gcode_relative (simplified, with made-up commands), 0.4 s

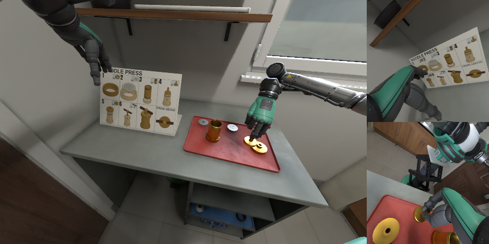R 427 -368 130, 1 1 -100, -75 66 0, 2, tips 15 38 124, 23 52 125, 5 59 125, -10 42 56, -22 41 51. L 589 138 318, 0 0 -100, -100 0 0, 96, tips 15 12 123, 21 -106 124, 4 -106 125, -13 -107 122, -28 -104 102. Base. Camera 162 -19 449, 75 -18 -63, -21 -98 3

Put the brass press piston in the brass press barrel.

T1 G91 G1 X62.6 Y54.0 Z26.1 A0.0 B0.0 C0.0 S0.0
